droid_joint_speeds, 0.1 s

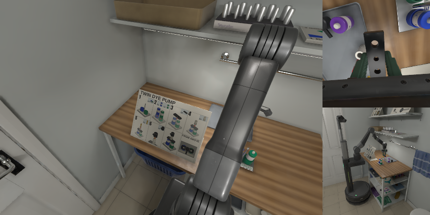R joints 1 49 81 1 50 -85, 597 -76 143, 1 1 -100, -99 12 -1, 33. Torso joints 534. Base. Head 29 43. Camera -95 40 781, 64 35 -68, 48 -88 0

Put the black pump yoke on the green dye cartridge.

[0.27, -0.30, 0.59, 0.01, -0.26, -0.51, 0.84, 0.000, 0.000, 0.000, 0.00, 0.00, 0.00]
